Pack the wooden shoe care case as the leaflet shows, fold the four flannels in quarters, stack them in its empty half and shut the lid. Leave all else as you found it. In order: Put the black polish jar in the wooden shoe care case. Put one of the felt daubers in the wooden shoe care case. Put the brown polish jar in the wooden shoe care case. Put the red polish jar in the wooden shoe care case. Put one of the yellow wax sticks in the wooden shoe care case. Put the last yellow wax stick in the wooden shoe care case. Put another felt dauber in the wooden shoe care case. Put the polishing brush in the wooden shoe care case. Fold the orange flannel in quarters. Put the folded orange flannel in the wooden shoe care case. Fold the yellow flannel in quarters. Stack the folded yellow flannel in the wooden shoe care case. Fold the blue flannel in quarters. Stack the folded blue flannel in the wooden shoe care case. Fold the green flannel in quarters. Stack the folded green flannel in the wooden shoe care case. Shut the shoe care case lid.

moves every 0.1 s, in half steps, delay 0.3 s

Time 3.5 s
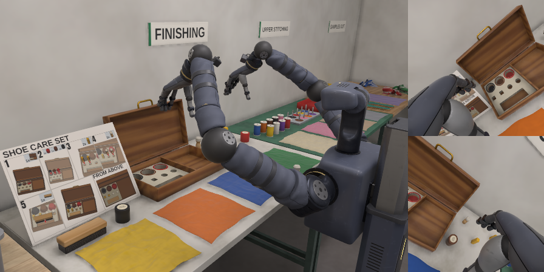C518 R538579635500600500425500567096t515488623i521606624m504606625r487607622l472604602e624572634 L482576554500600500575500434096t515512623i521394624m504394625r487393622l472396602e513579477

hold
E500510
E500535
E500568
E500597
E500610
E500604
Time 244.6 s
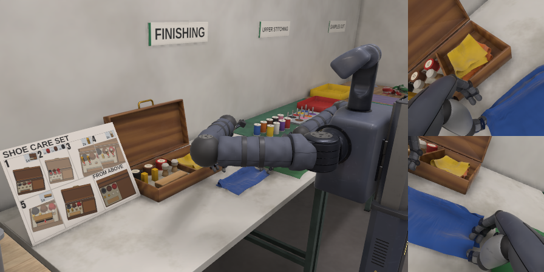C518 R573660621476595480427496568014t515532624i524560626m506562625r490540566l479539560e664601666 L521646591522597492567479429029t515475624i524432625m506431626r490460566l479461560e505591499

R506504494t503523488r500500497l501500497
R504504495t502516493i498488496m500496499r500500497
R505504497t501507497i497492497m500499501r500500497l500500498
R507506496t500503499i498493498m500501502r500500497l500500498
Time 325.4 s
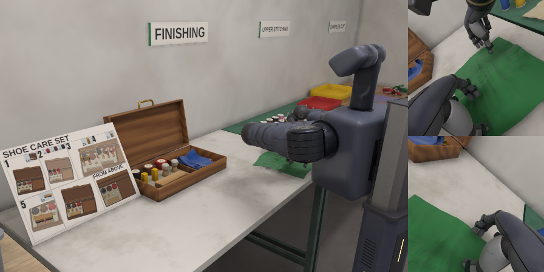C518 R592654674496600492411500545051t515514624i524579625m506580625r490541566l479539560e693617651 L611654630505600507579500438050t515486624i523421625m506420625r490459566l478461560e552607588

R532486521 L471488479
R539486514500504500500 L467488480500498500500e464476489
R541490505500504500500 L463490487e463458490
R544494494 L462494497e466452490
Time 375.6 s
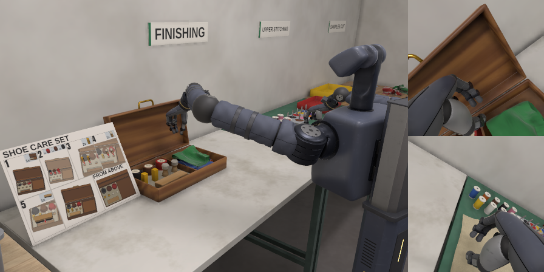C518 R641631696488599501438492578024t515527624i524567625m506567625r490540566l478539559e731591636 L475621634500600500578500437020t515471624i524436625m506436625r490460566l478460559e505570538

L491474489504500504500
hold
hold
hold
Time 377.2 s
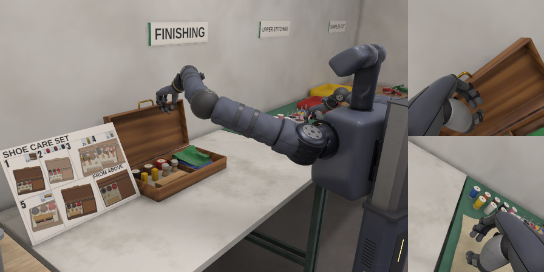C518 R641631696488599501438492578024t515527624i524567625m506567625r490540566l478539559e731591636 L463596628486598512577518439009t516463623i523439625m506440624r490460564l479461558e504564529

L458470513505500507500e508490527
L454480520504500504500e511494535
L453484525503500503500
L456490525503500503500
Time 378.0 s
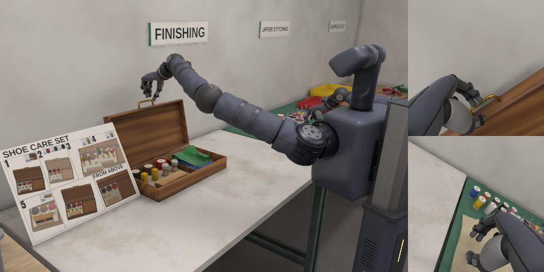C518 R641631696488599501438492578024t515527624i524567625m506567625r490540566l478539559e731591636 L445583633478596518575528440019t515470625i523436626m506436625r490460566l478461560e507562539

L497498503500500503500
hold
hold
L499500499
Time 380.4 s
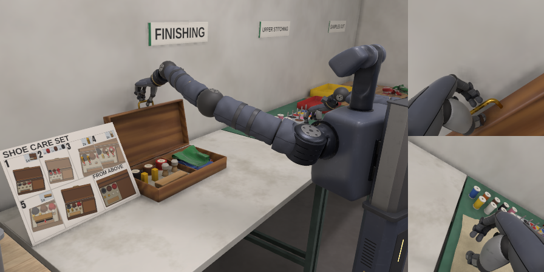C518 R641631696488599501438492578024t515527624i524567625m506567625r490540566l478539559e731591636 L439590638478596519575529440019t515470625i523436626m506436625r490460566l478461560e508567546

Li500506500
Lt500495500i500507500m500505500
Lt500495500i500507500m500505500
Lt500495500i500507500m500505500
Lt500499500i500505499m500505500
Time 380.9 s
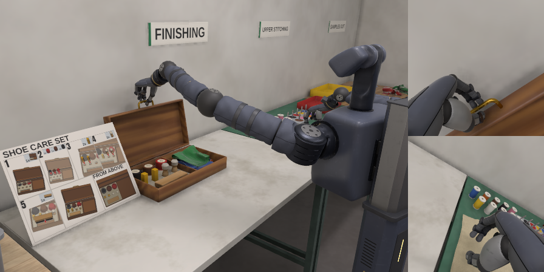C518 R641631696488599501438492578024t515527624i524567625m506567625r490540566l478539559e731591636 L439590638478596519575529440009t515465625i524442626m506441625r490460566l478461560e508567546

Lt500498499
Lt500491497i499506498m500502498r500500499l501500499
Lt501484495i498508497m500504497r500500497l501500497
Lt502481493i497510496m499506496
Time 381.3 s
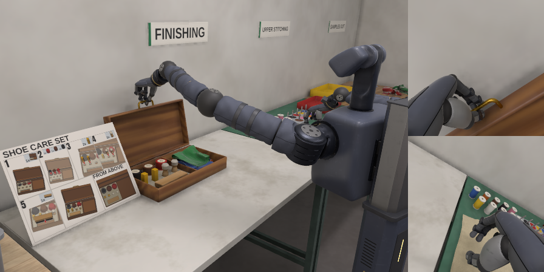C518 R641631696488599501438492578024t515527624i524567625m506567625r490540566l478539559e731591636 L439590637477596519575529440002t515463625i524447626m506446626r490460566l478461560e508567546

Lr500500497l501500497
Li497510496r500500497l501499497
hold
Lr500500497l500500498
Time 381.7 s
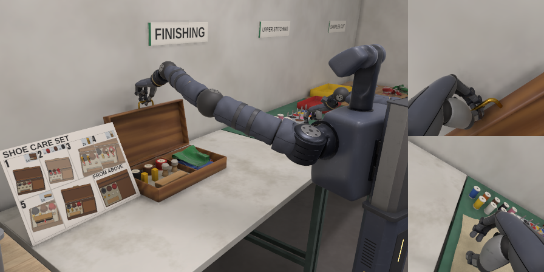C518 R641631696488599501438492578024t515527624i524567625m506567625r490540566l478539559e731591636 L439590638478596519575529440000t515461624i524449626m506448624r490460563l479461557e508567546

Lr500499497l500500498
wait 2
L503494497r500499498l500499498
L508494494500500503500
L512492490
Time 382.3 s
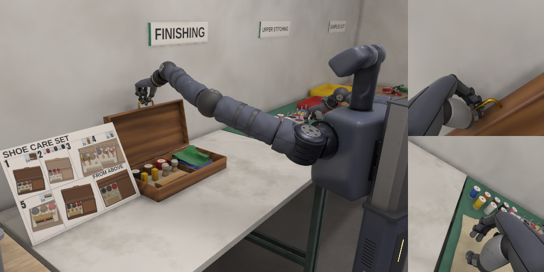C518 R641631696488599501438492578024t515527624i524567625m506567625r490540566l478539559e731591636 L439590638478596519575529440000t515461624i524449626m505448624r490459558l479460553e508567546

L519490485503500503500r499499499l500499499
L522488482503500503500e490486458
L523490481502500504500e491484459
L523490481502500504500
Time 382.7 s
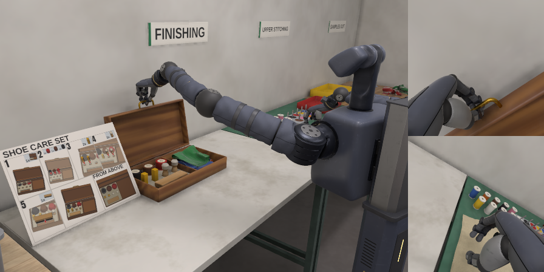C518 R641631696488599501438492578024t515527624i524567625m506567625r490540566l478539559e731591636 L440590637476595519574530440000t515460624i524448626m505448624r490459557l478459551e507567543

L523490481503500503500
L523492481503500503500
L523490481
L525490482501502501500
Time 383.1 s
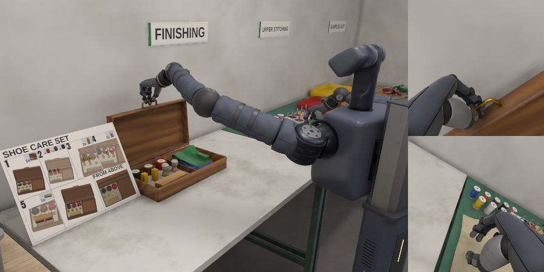C518 R641631696488599501438492578024t515527624i524567625m506567625r490540566l478539559e731591636 L444589633473594520574533441000t515460624i524448626m505448624r490458556l478458551e505564535

L525492482503502503500t501483494i497511496m500504498r500499500
L525492482503500503500
L525492482503500503500
L523494481
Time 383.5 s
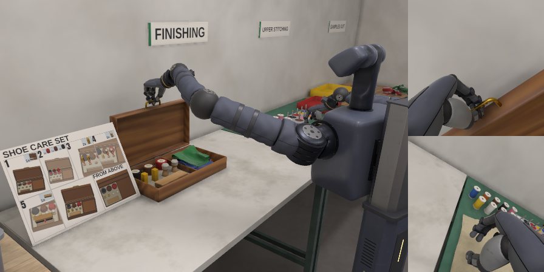C518 R641631696488599501438492578024t515527624i524567625m506567625r490540566l478539559e731591636 L449588630472593522573536442000t515460624i524448626m505448624r490458556l478458551e504564528

L523494481502500504500
L525496482502500504500e499496475
L525496482e500496476
L522496482501502501500e499500477
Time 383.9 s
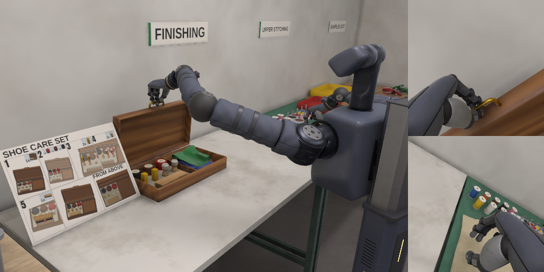C518 R641631696488599501438492578024t515527624i524567625m506567625r490540566l478539559e731591636 L453588626470592524572538443000t515461624i524448626m506448624r490457556l478458551e502564522

L519498485503502503500e498504479
L516498488e499502483
L514496491
L508496494499500501500
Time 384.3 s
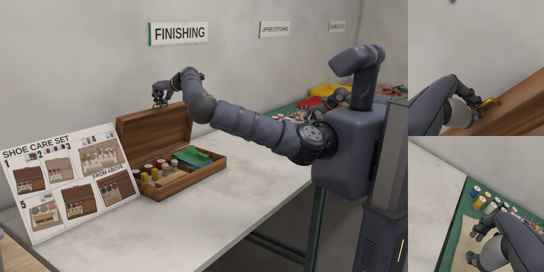C518 R641631696488599501438492578024t515527624i524567625m506567625r490540566l478539559e731591636 L457588623468591526571541443000t515461625i524448626m506448624r490457556l478458551e502564516

hold
Lt502482493m500503499
hold
hold
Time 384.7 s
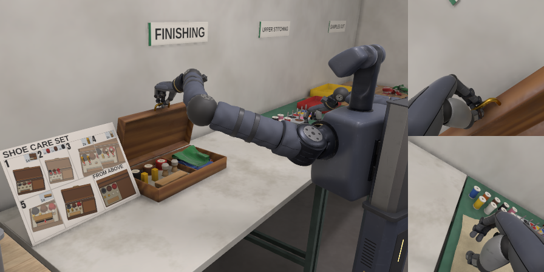C518 R641631696488599501438492578024t515527624i524567625m506567625r490540566l478539559e731591636 L459588621467591526571542443000t515461624i524448626m506448624r490457556l478458551e502565514

hold
L504494498
L506494497
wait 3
L508494494501500501500
L515496489
L521500484503500503500
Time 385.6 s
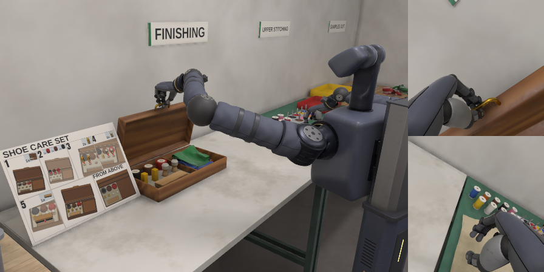C518 R641631696488599501438492578024t515527624i524567625m506567625r490540566l478539559e731591636 L460588621467591526571542443000t515461624i524448626m506448624r490457556l478458551e502565514

L526502480504500504500
L527504479504500504500
L527504479
L527504479502502504500
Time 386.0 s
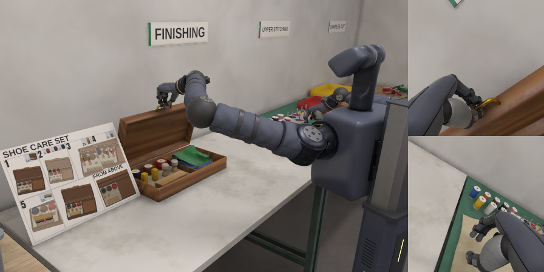C518 R641631696488599501438492578024t515527624i524567625m506567625r490540566l478539559e731591636 L462589619465590528570544444000t515460624i524448626m506448624r490457556l478458551e502566511

L527506479502502504500
L527506479503500503500
L526508480503500503500
L526508480502500504500
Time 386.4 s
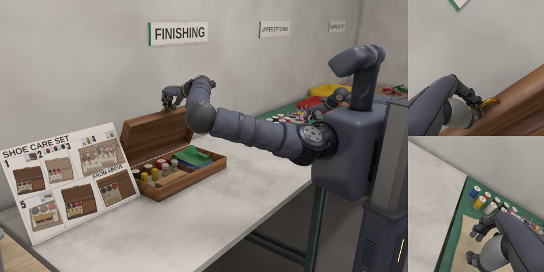C518 R641631696488599501438492578024t515527624i524567625m506567625r490540566l478539559e731591636 L468591614463588530568548445000t515460624i524448626m506449624r490457556l478458551e501568506

L526508480502500504500e502504480
L526510480503500503500e502504480
L526510480503500503500
L526512480502500504500i497512495m500501499
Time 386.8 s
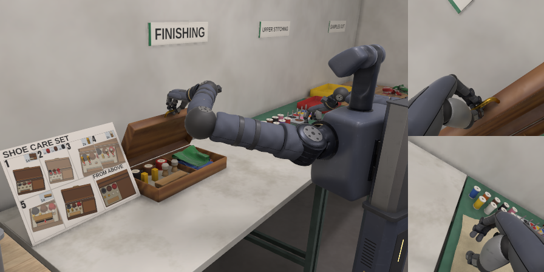C518 R641631696488599501438492578024t515527624i524567625m506567625r490540566l478539559e731591636 L472593611461586532567551446000t515460624i524448626m506449624r490457556l478458551e501571501

L526512480502500504500
L525512482503500503500
L525514482503502503500
L525514482502502504500
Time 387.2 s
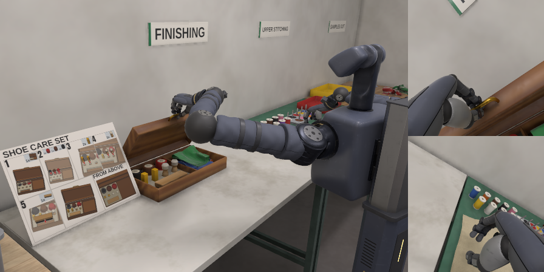C518 R641631696488599501438492578024t515527624i524567625m506567625r490540566l478539559e731591636 L477596607458584534566554447000t515460624i523449626m506449624r490457556l478458551e501573497

L525514482502500504500
L523514483503500503500
L523516483503500503500
L523518483502500504500
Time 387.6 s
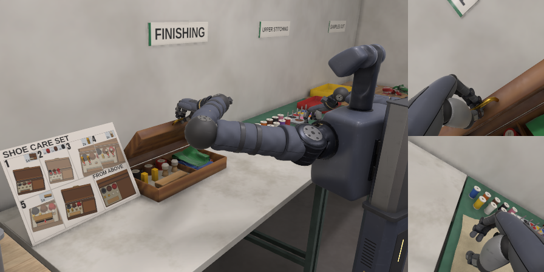C518 R641631696488599501438492578024t515527624i524567625m506567625r490540566l478539559e731591636 L482600603456583535564556448000t515460624i523449626m506449624r490457556l478458551e502576494

L523518483502500504500
L522518485502502504500
L521518484503502503500
L519516485503500503500t503483493m500505497
